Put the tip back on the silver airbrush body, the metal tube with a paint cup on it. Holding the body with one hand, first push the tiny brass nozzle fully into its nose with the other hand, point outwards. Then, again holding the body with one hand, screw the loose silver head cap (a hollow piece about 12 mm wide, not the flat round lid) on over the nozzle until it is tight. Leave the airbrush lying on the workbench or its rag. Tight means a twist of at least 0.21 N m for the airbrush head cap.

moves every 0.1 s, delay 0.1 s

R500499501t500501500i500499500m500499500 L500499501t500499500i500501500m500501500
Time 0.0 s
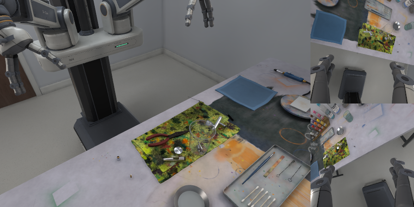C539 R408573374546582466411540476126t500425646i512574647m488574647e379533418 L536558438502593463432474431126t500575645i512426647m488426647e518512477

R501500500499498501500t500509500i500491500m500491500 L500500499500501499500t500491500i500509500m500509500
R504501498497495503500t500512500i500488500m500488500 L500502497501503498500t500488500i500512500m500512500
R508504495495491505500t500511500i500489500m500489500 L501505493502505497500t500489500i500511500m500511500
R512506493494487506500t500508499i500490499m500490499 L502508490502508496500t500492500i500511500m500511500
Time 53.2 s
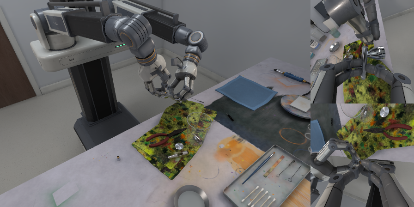C539 R499599390528593526423538448000t500495645i512506647m488504646e465546393 L511611390460560431444543571004t500514630i512493631m488493631e520572453

hold
hold
hold
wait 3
R499500501
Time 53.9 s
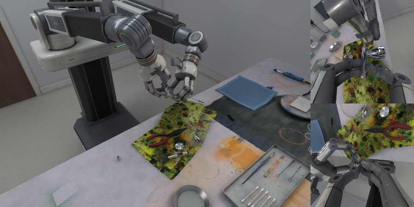C539 R499599390528593526423538448000t500495645i512506647m488504646e465546393 L510612390460561431444543571004t500514630i512493631m488493631e520572453

hold
hold
hold
R500499500500502501500
R500499500500503501500
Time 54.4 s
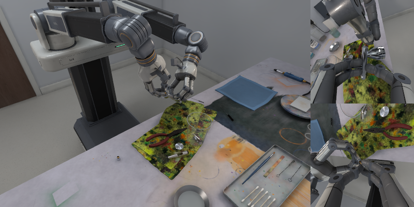C539 R498599390528593526423538448000t500495645i512506647m488504646e465546393 L510612390460561431444543571004t500514630i512493631m488493631e520572452

R500499501501504501500
R499499501501504501500
hold
hold
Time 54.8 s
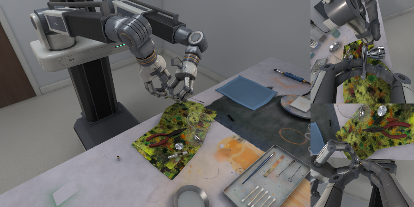C539 R498599390528593525420537453000t500495645i512506647m488504646e466546394 L510612390460561431444543571004t500514630i512493631m488493631e520572452

Rt500503499
hold
hold
R500499501500501500500
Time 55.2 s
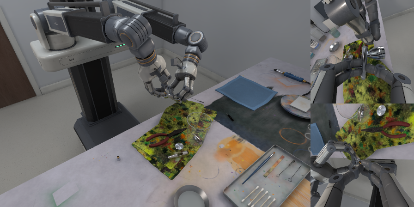C539 R498599390528593525420537453000t500495645i512506647m488504646e465546394 L510612390460561431444543571004t500514630i512493631m488493631e520572452

R500499501501503500500
R500499501501503501500
R499499501501503501500
hold
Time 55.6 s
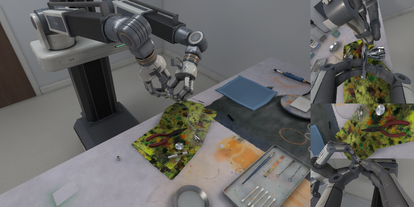C539 R498599390528593525418537456000t500495645i512506647m488504646e465546394 L510612390460561431444543571004t500514630i512493631m488493631e520572452

hold
R500499500
hold
hold
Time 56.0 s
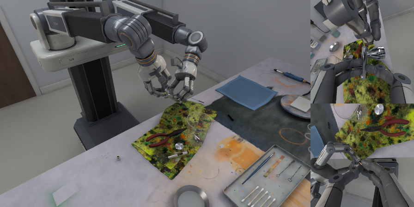C539 R498599390528593525417536458000t500495645i512506647m488504646e465546394 L510612390460561431444543571004t500514630i512493631m488493631e520572452

R499499501501503501500
R499499501501505501500
R500499501501505501500
R500499501501504501500t500502499
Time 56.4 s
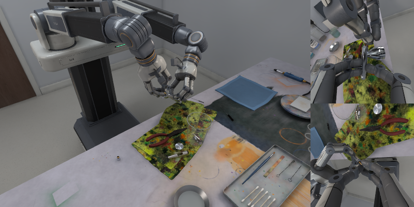C539 R498599390528593525415536461000t500495645i512506647m488504646e465546394 L510612390460561431444543571004t500514630i512493631m488493631e520572452

R500499500500499500500
R499499500499495499500
R499499501498492498500t500503499
R500499501497491497500
